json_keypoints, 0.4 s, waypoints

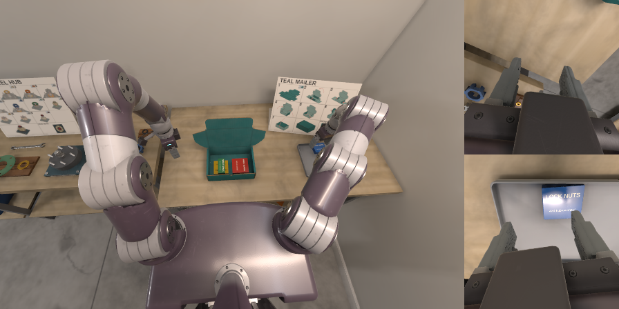R 480 -491 935, 2 2 -100, 20 -98 -2, 80. L 426 227 1031, -1 0 -100, -95 -31 1, 56. Base. Camera 10 -5 1680, 50 -3 -87, -6 -100 0
{"right": {"points": [477.2, -493.7, 1054.7, 469.6, -442.2, 935.7, 489.4, -539.8, 933.8]}, "left": {"points": [426.9, 226.7, 1151.0, 389.6, 214.8, 1031.3, 462.0, 238.6, 1030.6]}, "base": [0.0, 0.0, 0.000]}

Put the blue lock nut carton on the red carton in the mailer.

{"right": {"points": [490.5, -525.1, 1050.7, 488.0, -476.0, 930.5, 496.6, -575.3, 931.0]}, "left": {"points": [427.1, 226.9, 1150.8, 389.7, 215.1, 1031.2, 462.1, 238.9, 1030.5]}, "base": [-0.1, 0.0, 0.000]}
